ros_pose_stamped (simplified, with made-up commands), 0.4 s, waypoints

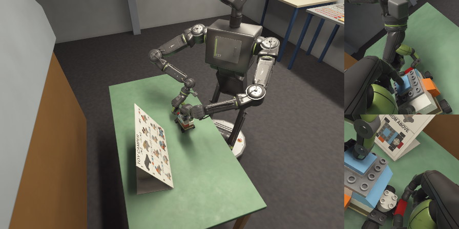R 370 -180 788, 7 11 -99, 86 -51 0, 16, tips 18 25 107, 18 66 108, 6 45 63, -10 43 56, -22 41 51. L 430 -75 863, -11 -19 -98, 51 83 -22, 25, tips 16 -19 124, 15 -74 125, 6 -44 74, -10 -40 66, -22 -39 59. Base. Camera 1228 384 1773, -58 -42 -69, -55 84 -5
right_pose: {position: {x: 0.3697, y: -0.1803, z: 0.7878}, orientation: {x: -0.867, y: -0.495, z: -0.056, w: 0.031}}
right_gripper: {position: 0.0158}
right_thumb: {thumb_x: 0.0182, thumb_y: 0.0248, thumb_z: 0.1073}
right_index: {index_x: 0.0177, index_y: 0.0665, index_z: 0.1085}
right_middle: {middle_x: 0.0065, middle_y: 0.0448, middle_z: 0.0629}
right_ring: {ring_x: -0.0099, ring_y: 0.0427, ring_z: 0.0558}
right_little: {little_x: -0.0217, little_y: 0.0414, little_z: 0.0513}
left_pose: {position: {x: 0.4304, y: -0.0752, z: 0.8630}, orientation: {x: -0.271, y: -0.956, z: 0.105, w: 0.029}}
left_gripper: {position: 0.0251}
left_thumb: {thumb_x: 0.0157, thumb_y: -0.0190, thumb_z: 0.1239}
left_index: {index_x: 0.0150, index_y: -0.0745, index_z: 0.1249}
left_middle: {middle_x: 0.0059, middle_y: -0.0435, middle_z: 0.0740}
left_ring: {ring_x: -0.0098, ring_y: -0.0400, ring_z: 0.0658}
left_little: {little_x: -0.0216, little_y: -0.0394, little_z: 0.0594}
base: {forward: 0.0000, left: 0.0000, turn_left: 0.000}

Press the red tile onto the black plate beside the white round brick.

right_pose: {position: {x: 0.3712, y: -0.1788, z: 0.7811}, orientation: {x: -0.864, y: -0.496, z: -0.072, w: 0.039}}
right_gripper: {position: 0.0006}
right_thumb: {thumb_x: 0.0181, thumb_y: 0.0327, thumb_z: 0.1035}
right_index: {index_x: 0.0187, index_y: 0.0572, index_z: 0.1043}
right_middle: {middle_x: 0.0065, middle_y: 0.0448, middle_z: 0.0628}
right_ring: {ring_x: -0.0100, ring_y: 0.0426, ring_z: 0.0558}
right_little: {little_x: -0.0213, little_y: 0.0414, little_z: 0.0514}
left_pose: {position: {x: 0.4302, y: -0.0754, z: 0.8611}, orientation: {x: -0.271, y: -0.957, z: 0.102, w: 0.029}}
left_gripper: {position: 0.0246}
left_thumb: {thumb_x: 0.0156, thumb_y: -0.0189, thumb_z: 0.1239}
left_index: {index_x: 0.0148, index_y: -0.0734, index_z: 0.1248}
left_middle: {middle_x: 0.0057, middle_y: -0.0439, middle_z: 0.0736}
left_ring: {ring_x: -0.0099, ring_y: -0.0399, ring_z: 0.0658}
left_little: {little_x: -0.0214, little_y: -0.0395, little_z: 0.0594}
